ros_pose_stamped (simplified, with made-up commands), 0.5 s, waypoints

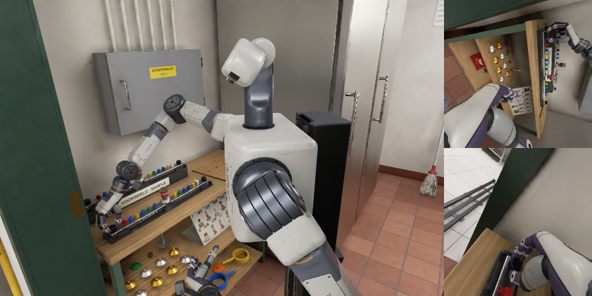R 568 -243 49, 0 1 -100, 73 68 1, 19, tips 14 30 124, 24 64 125, 6 64 125, -10 42 57, -22 41 52. L 216 -46 53, -29 -92 26, -64 38 66, 96, tips 15 12 123, 21 -106 124, 4 -106 125, -13 -107 122, -28 -104 102. Base. Camera 176 641 662, -5 -94 -34, -100 7 -4
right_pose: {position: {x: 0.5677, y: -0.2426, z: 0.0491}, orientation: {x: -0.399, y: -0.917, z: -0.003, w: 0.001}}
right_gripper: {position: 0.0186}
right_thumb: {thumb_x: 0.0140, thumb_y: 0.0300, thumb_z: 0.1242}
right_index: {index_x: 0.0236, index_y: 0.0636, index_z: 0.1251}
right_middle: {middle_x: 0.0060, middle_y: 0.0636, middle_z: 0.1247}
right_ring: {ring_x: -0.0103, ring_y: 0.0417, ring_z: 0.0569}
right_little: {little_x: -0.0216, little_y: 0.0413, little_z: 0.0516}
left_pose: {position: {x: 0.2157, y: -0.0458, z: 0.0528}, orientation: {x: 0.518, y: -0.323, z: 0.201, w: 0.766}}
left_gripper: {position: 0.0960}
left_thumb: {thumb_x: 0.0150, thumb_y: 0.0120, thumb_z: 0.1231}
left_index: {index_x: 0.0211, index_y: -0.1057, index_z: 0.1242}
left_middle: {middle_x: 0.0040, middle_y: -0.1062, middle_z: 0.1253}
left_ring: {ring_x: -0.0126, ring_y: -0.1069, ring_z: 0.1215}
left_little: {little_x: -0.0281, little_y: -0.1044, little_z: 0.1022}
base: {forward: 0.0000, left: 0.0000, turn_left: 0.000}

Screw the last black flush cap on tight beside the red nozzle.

right_pose: {position: {x: 0.5684, y: -0.2417, z: 0.0497}, orientation: {x: -0.360, y: -0.933, z: 0.001, w: 0.001}}
right_gripper: {position: 0.0205}
right_thumb: {thumb_x: 0.0142, thumb_y: 0.0282, thumb_z: 0.1242}
right_index: {index_x: 0.0238, index_y: 0.0656, index_z: 0.1251}
right_middle: {middle_x: 0.0060, middle_y: 0.0657, middle_z: 0.1248}
right_ring: {ring_x: -0.0100, ring_y: 0.0413, ring_z: 0.0572}
right_little: {little_x: -0.0213, little_y: 0.0417, little_z: 0.0511}
left_pose: {position: {x: 0.2154, y: -0.0457, z: 0.0532}, orientation: {x: 0.518, y: -0.323, z: 0.201, w: 0.766}}
